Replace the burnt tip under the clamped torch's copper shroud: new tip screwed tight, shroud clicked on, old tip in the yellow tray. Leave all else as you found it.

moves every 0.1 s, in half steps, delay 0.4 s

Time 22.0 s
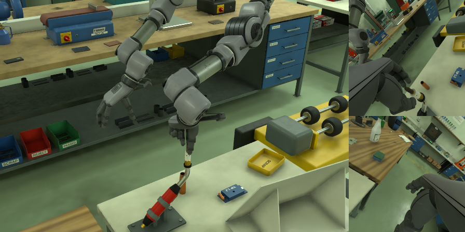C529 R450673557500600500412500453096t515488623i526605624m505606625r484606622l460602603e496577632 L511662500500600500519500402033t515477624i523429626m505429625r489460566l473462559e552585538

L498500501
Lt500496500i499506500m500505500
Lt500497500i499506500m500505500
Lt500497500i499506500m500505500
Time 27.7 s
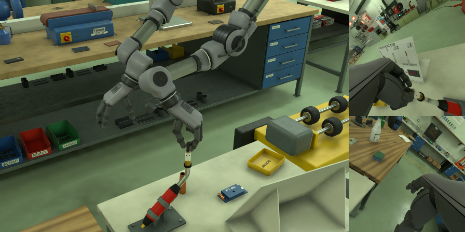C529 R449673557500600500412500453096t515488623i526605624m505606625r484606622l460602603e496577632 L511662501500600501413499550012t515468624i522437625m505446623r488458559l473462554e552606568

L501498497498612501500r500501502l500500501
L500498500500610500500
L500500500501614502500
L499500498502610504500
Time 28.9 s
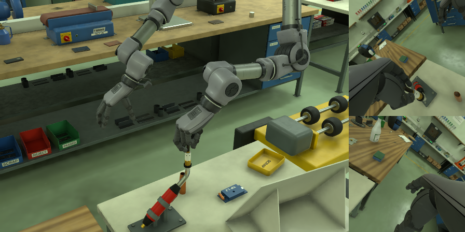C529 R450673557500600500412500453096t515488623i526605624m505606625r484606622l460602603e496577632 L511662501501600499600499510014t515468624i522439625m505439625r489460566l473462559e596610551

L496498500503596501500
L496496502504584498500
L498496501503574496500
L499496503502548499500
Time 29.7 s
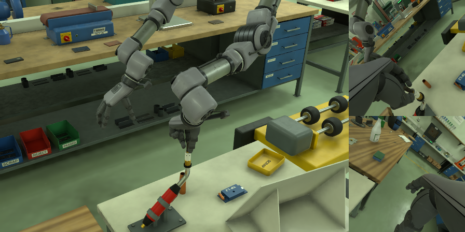C529 R449673557500600500412500453096t515488623i526605624m505606625r484606622l460602603e496577632 L511662500499600500522500403014t515468624i522439625m505439625r489460566l473462559e554587538

hold
L500498500t500497500i500502500m500503500
Lt500495500i500504500m500505500
Lm500505500
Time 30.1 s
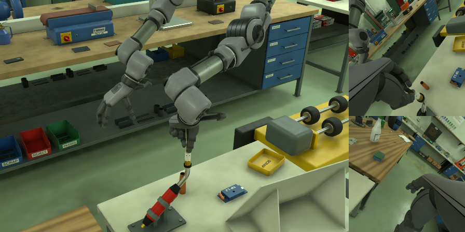C529 R450673557500600500412500453096t515488623i526605624m505606625r484606622l460602603e496577632 L511662500500600500519500402014t515468624i522439625m505439625r489460566l473462559e553587538

L500500500t500495500i500504500m500505500
Lt500501500i500504500m500505500
Li500504500m500505500
Lt500494498i500502499m500502499
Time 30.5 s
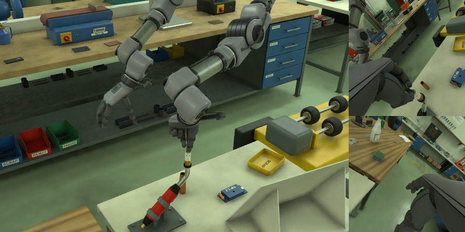C529 R450673557500600500412500453096t515488623i526605624m505606625r484606622l460602603e496577632 L511662500500600500519500402008t515465624i521441625m505442625r489460566l473462559e553587538

L500500500500496500500t501483495i500505498m500504497r500500498l500500498
L499502498500470500500r500500497
L499502498500440500500i500506498m500504498l500500497
L499500503500426500500t502484494i499509496m500504498r500500497
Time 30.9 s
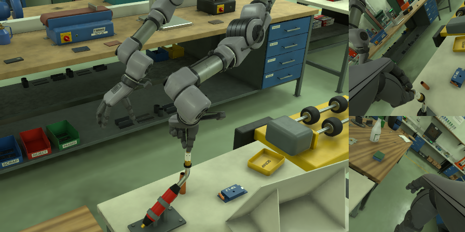C529 R450673557500600500412500453096t515488623i526605624m505606625r484606622l460602603e496577632 L511662500500600500520500402004t515465625i521444626m505448626r489460566l473462559e553587538

L499500503500412500500t503483493i499512495m500505497r500500497l500500498
L499500503501398502500t504479491i499512495m500505497l500500498
L497500504499390503500t504477490i499514495m500505497r500500497l500500498
L496500502499390503500t505475488i499515494m500505497l500500498
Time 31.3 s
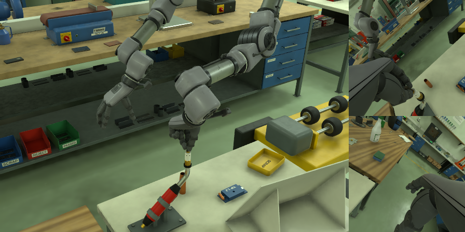C529 R450673557500600500412500453096t515488623i526605624m505606625r484606622l460602603e496577632 L511662500501600499555499416000t514461624i521443625m505450623r489460563l473462556e569597540

L496500502499388503500r500499497l500499498
L496500500499388503500t505475488i499515493m500504498l500499498
L496500500498388501500m500503499r500499498l500499498
L496500500498390501500
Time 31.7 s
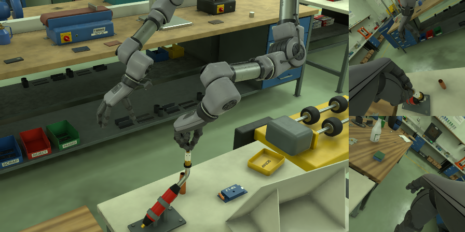C529 R450673557500600500412500453096t515488623i526605624m505606625r484606622l460602603e496577632 L512662500502600500598498481000t514460624i521444625m505452622r489460559l473462554e593607547

L495500498496388500500
L495500498497386499500r500499499l500499499
L496498497497388499500
L495498496498390496500
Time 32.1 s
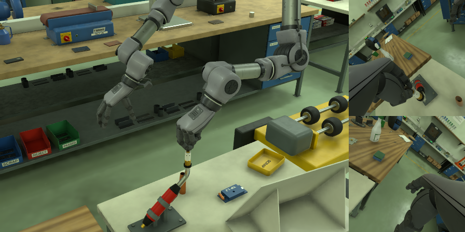C529 R450673557500600500412500453096t515488623i526605624m505606625r484606622l460602603e496577632 L512662501500600502580499560000t514460624i521444625m505452622r488459557l473461552e595616564

L495500496498386496500t506475488i499516493m500502499r500499500l500499500
L498500496498388496500
L498498496500388496500
L500498496500388496500
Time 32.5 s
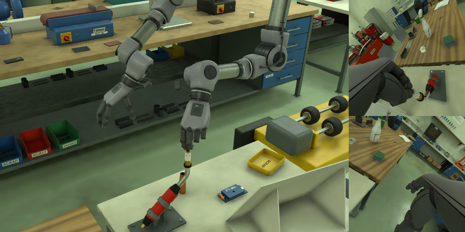C529 R450673557500600500412500453096t515488623i526605624m505606625r484606622l460602603e496577632 L511662501499600501507499600000t514460624i521444625m505453622r488458556l472460551e578618576

L500498496501386497500
L501498497501390497500
L503498496501404497500
L504498498503414496500m500501500
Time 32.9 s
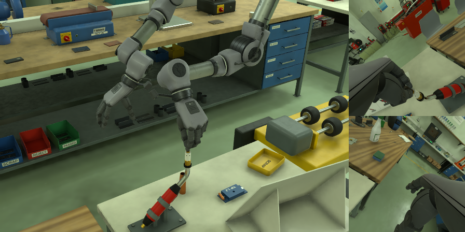C529 R449673557500600500412500453096t515488623i526605624m505606625r484606622l460602603e496577632 L511662501499600500430499571000t514460623i521444625m505453622r488457556l472459551e557610571

L504498498503430496500
L504498500501460497500
L504498500502486499500
hold
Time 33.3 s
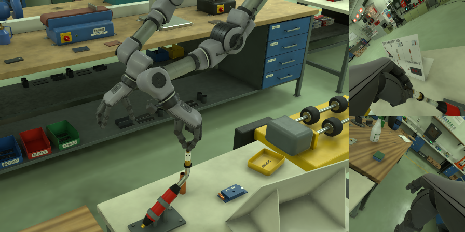C529 R449673557500600500412500453096t515488623i526605624m505606625r484606622l460602603e496577632 L510662500499600499401499513000t514460623i521444625m505452622r488457556l472459551e544598561

hold
L504498500501500497500t504483494i499511496m500501500
Lt501496499i500503499m500501500
Lt500501500i500499500m500499500
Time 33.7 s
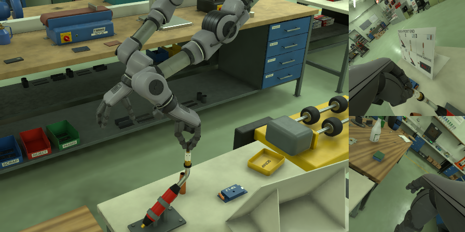C529 R449673557500600500412500453096t515488623i526605624m505606625r484606622l460602603e496577632 L510662500499600500401499487000t515460623i521443625m505452623r488457556l472459551e536586554

L504500500502508499500
L503500501502536499500t500500499i500499500m500498500
L503500501502566499500i500499500m500497501
L504500500499586498500t500503500i500496500m500494501
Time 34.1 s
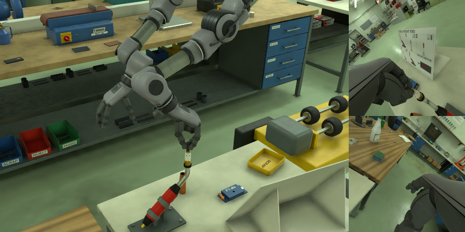C529 R449673557500600500412500453096t515488623i526605624m505606625r484606622l460602603e496577632 L510661500500600499401500486000t514461624i521443625m505453623r488457556l472459551e536585554

L504500498499598498500t500505500i501495500m500487502r500502504l500501503
L504500500499610498500t501506501m500484503r500501505l501502505
L504498498499614498500t501503500i500499500m500484503r500501505l501502506
L502500499499612498500t500501501i500501500m500494502r500501505l500502505
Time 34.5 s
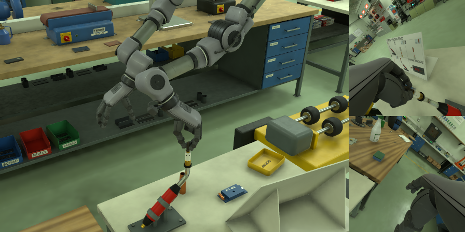C529 R450673557500600500412500453096t515488623i526605624m505606625r484606622l460602603e496577632 L511662501499600500402499520001t514463623i522441625m505452622r488457556l472459551e541595560

L500500500499612498500i500502500m500501500r500501505
L503500501500614500500m500504500r500501504l500500502
L503500501500614500500l500500501
L502498499500614500500
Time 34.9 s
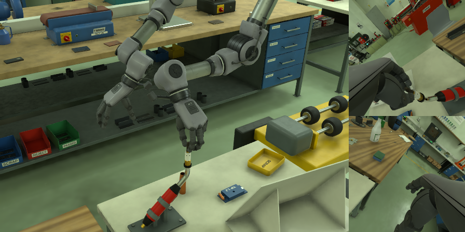C529 R450673557500600500412500453096t515488623i526605624m505606625r484606622l460602603e496577632 L511662500500600500456499590017t515468624i522437625m505434625r488459562l473462557e564614574

L500498500498614501500
L500500500498616501500
L502502499500614500500
L501500497500612500500
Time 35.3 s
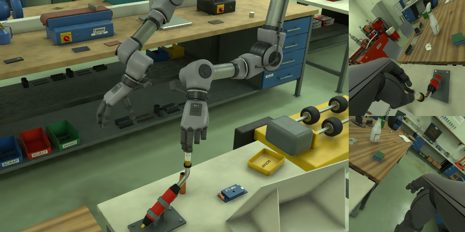C529 R450673557500600500412500453096t515488623i526605624m505606625r484606622l460602603e496577632 L511662501500600501537499593015t515468625i522438625m505438625r489460566l473462559e584618573

L501498497500614500500
L501498497502610499500
L501500497503614501500
L501498497503612501500
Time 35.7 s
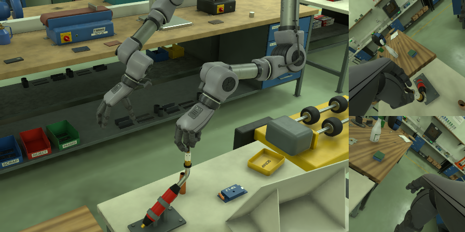C529 R450673557500600500412500453096t515488623i526605624m505606625r484606622l460602603e496577632 L511662501501600500595499532014t515468625i522438625m505438625r489460566l473462559e597613558

L499498498501612502500
L497498499501610502500
L498498501502596499500
L500498500501582497500
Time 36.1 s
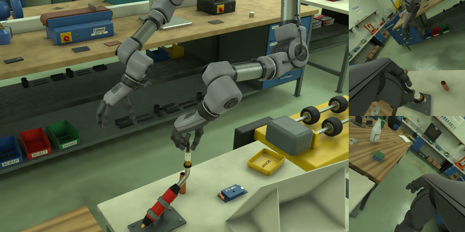C529 R450673557500600500412500453096t515488623i526605624m505606625r484606622l460602603e496577632 L511662500501600499588499452014t515468625i522438625m505438625r489460566l473462559e586604544

L499498503501564497500
L499496503502534499500
hold
hold
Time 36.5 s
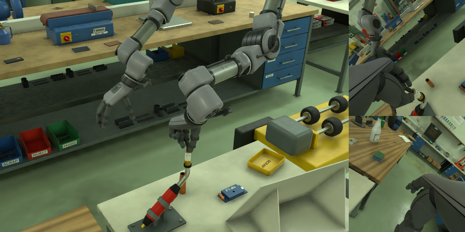C529 R449673557500600500412500453096t515488623i526605624m505606625r484606622l460602603e496577632 L511662500499600499541500409014t515468625i522438625m505438625r489460566l473462559e566596539

L499498503
hold
hold
hold
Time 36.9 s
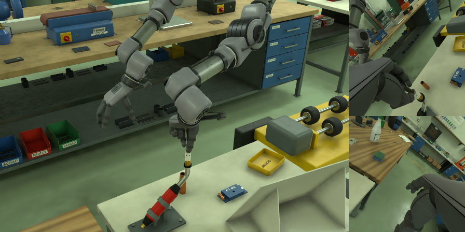C529 R450673557500600500412500453096t515488623i526605624m505606625r484606622l460602603e496577632 L511662500500600500520500402014t515468625i522438625m505438625r489460566l473462559e554587538

Lt500496500i500503500m500503500
Lt500494500i500505500m500505500
Lt500494500
Lt501499499i500505500m500505500
Li500505500m500505500
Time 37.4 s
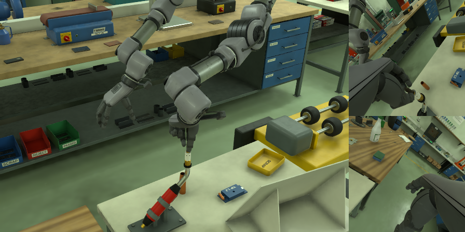C529 R450673557500600500412500453096t515488623i526605624m505606625r484606622l460602603e496577632 L511661501500600500520500402013t515467625i522439625m505439625r489460566l473462559e554588538

Li499505500m500505500
Lt500498500i500501500m500501500
L499500498500496500500t501488497i500504498m500502498r500500499l500500499
L499502498499468498500t502479493i499509496m500506496r500500497l500500497
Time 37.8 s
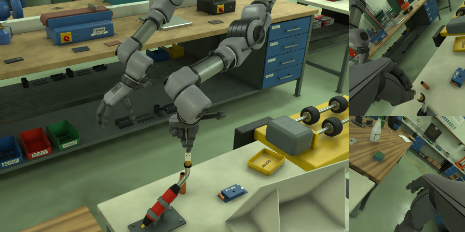C529 R450673557500600500412500453096t515488623i526605624m505606625r484606622l460602603e496577632 L511661500500600500520500402006t515465625i521444626m505444625r489460566l473462559e554587538

L499502498500438500500t503474489i499513494m500509494
L501500502501424502500t503480492m500506497r500500497
L501500502500408500500t504478490i499515493m500505497r500500497l500500498
L499500503500396500500t505476489i499516493m500506497l500500498
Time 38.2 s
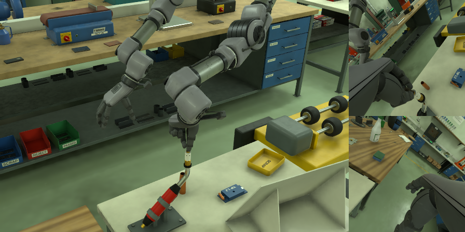C529 R449673557500600500412500453096t515488623i526605624m505606625r484606622l460602603e496577632 L511661500501600500530499405001t515462624i521444626m505449624r489460565l473462558e558591538

L499500503499390503500t505475489r500500497l500500498
L498500501499388503500i499517493m500507497r500499497l500499498
L498500501499388503500m500505498l500499498
L496500502499386503500
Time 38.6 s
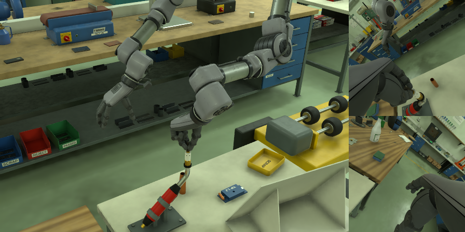C529 R450673557500600500412500453096t515488623i526605624m505606625r484606622l460602603e496577632 L511662500502600500577498436000t514461624i521444625m505451623r489460561l473462555e576601541

L498500501496388502500t505475488i499518492m500503498r500499498l500499498
L497500499496388502500
L497500499498388501500
L497500499499388498500
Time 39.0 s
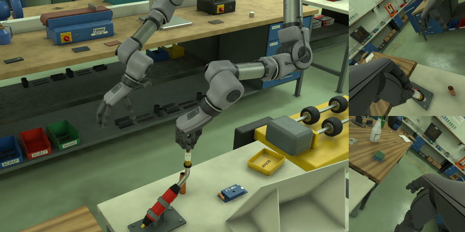C529 R450673557500600500412500453096t515488623i526605624m505606625r484606622l460602603e496577632 L512662500501600501599499514000t514460624i521444626m505453622r488459558l473461553e596610551

L496500497498388496500
L498500496496386497500
L499500498496390497500
L499498498499388498500
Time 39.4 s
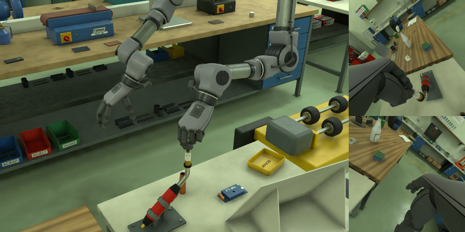C529 R450673557500600500412500453096t515488623i526605624m505606625r484606622l460602603e496577632 L511662501500600502546499589000t514460623i521444626m505452622r488458556l472461551e587618572

L501498497501386497500
L501500497500390496500
L501500497500388496500
L501498497501388497500i498519492m500502500r500499499l500499499
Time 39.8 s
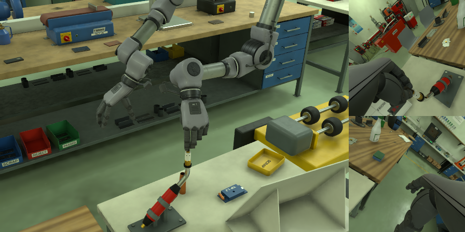C529 R449673557500600500412500453096t515488623i526605624m505606625r484606622l460602603e496577632 L511662501499600501474499596000t514460623i521444626m505453622r488458556l472461551e572617576

L504498498501400497500
L504498498501408497500
L504498500502434499500
L504498500502466499500
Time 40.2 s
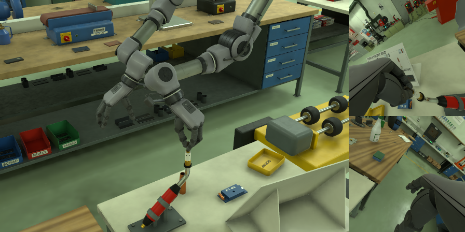C529 R449673557500600500412500453096t515488623i526605624m505606625r484606622l460602603e496577632 L511662501499600500411499545000t514460623i521444626m505453622r488458556l472461551e551606568

hold
L503500501t506475489i498519491m500502498
hold
hold
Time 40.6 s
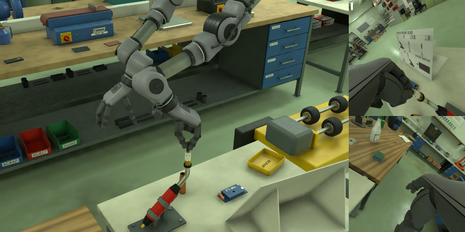C529 R449673557500600500412500453096t515488623i526605624m505606625r484606622l460602603e496577632 L511661500500600499401499488000t514461623i521445626m505452623r488457555l472460550e537587555

Lt503487495i499510496m500501500
L503500501502498499500t500499500i500499500m500500501
Lt500501500m500499501
L503500501500508500500i500499500
L503500501500540500500t500500499m500498500
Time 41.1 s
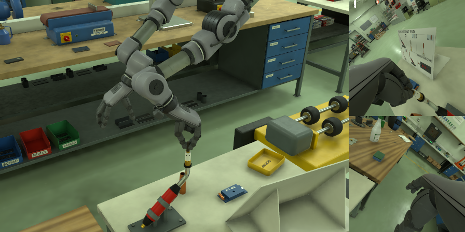C529 R449673557500600500412500453096t515488623i526605624m505606625r484606622l460602603e496577632 L511661500500600500401500487000t514461624i521445626m505453622r488457555l472460550e536586554

L502500499500572500500t500500499i500499500m500497500
L502500499500590500500t500504500i500495500m500492501r500500501
L502500499500602500500t500506500i501494499m500486502r500502505l500501504
L500500500498612501500t501506501i500496500m500484503r500501505l500501505
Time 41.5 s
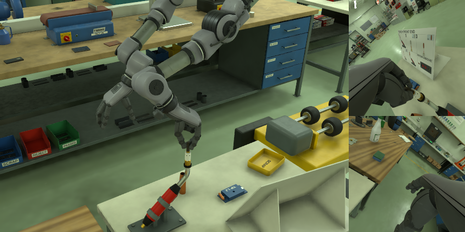C529 R449673557500600500412500453096t515488623i526605624m505606625r484606622l460602603e496577632 L511661500500600500401500489001t514463624i521443626m505453623r488457555l472460550e537587555

L500502500498614501500t501502501i500499500r500501505l500501505
L500500500498610501500t501499500i500501500m500498501r500501505l500501504
L499498498498610501500m500502500r500501505l500501504
L499500498498614501500m500503500r500501504l500501503
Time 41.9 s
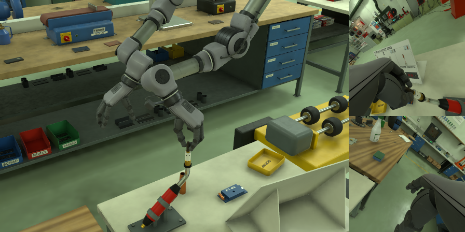C529 R449673557500600500412500453096t515488623i526605624m505606625r484606622l460602603e496577632 L511661500500600501420499560013t514468624i522438625m505443624r488458558l472460552e555609570

L500500500498612501500l500501502
L499500498501610502500
L499500498501612502500
L499498498501610502500
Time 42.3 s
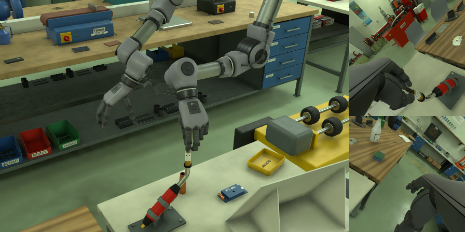C529 R450673557500600500412500453096t515488623i526605624m505606625r484606622l460602603e496577632 L511661501500600501492499600015t515468624i522438625m505438625r489459564l473462558e576618576

L497498499501612502500
L496498497502610504500
L499500498504610503500
L501498497503614501500
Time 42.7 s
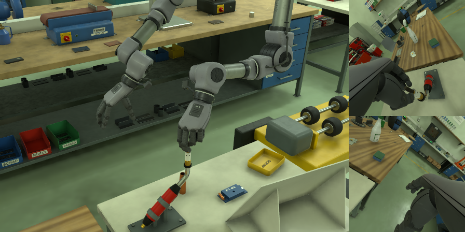C529 R450673557500600500412500453096t515488623i526605624m505606625r484606622l460602603e496577632 L511662501502600500569499572014t515468624i522438625m505439625r489460566l473462559e593616566

L498496496503612501500
L496496497504610503500
L496498497504610503500
L497498499503604501500
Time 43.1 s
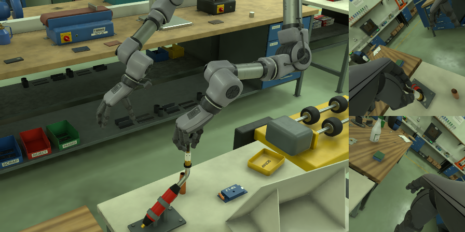C529 R450673557500600500412500453096t515488623i526605624m505606625r484606622l460602603e496577632 L512662501502600499600498497014t515468624i522438625m505439625r489460566l473462559e594608549

L496496500502590499500
L496496502502582499500
L499496503502556499500
hold
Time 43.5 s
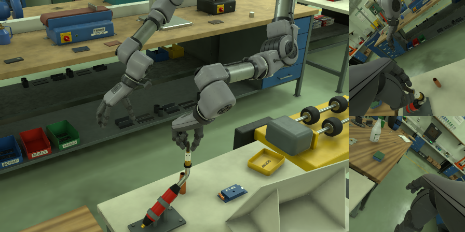C529 R450673557500600500412500453096t515488623i526605624m505606625r484606622l460602603e496577632 L511662500500600499565499424014t515468624i522438625m505439625r489460566l473462559e571598540

L501498502501506497500
hold
hold
L500500500500498500500t500501500i500501500
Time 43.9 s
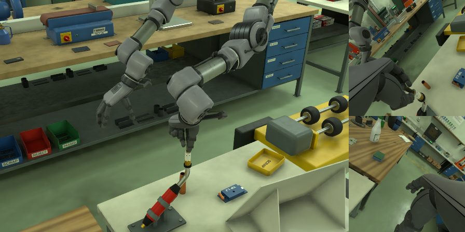C529 R449673557500600500412500453096t515488623i526605624m505606625r484606622l460602603e496577632 L511661500499600500520500402014t515468624i522438625m505439625r489460566l473462559e554588538

Lt500498500i500505500m500504500
Lt500497500
Li499506500m500505501
Lt500497500i499506499m500505500
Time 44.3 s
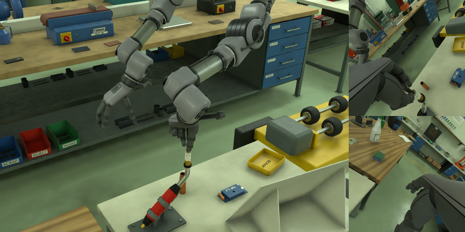C529 R450673557500600500412500453096t515488623i526605624m505606625r484606622l460602603e496577632 L511661500500600500519500402014t515468624i522438625m505439625r489460566l473462559e553587538

Lt500497501i499506500m500505500
Lt500501500i500502499m500501499
L499500498500496500500t501493498i500505498m500503498r500500499l500500499
L499502498500466500500t502484494i499509496m500506496r500500497l500500497
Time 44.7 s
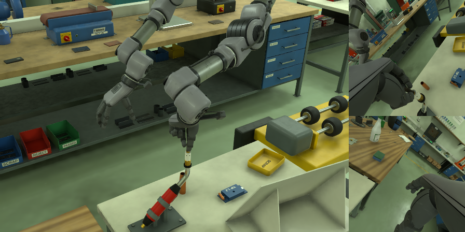C529 R450673557500600500412500453096t515488623i526605624m505606625r484606622l460602603e496577632 L511661500500600500519500402007t515466624i521444626m505443626r489460566l473462559e554587538

L499500498498436501500t502478491i499512495m500509495
L500500500498420501500t502478491i499515494m500508496r500500497
L500500500500406500500t504477490i499516493m500508496r500500497l500500498
L498500501501394502500i499517493m500506497l500500498
